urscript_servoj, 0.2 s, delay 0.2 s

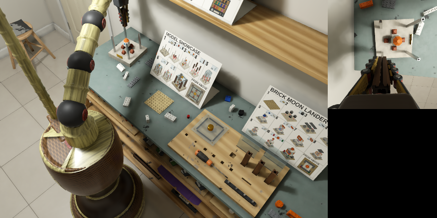R joints -43 59 4 33 0 84 115, 646 565 218, 0 0 -100, -96 -30 0, 23. Torso joints 216. Base. Camera -52 -788 1298, 35 47 -81, 79 -61 -1
servoj([-0.7427, 1.0354, 0.0701, 0.5688, -0.0031, 1.4614, 2.0136])
rq_move(210)
set_torso([0.216])
set_base([0.000, 0.000, 0.0000])

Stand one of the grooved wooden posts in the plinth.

servoj([-0.7497, 1.0411, 0.0737, 0.5671, -0.0010, 1.4465, 2.0205])
rq_move(234)
set_base([0.000, 0.000, 0.0003])
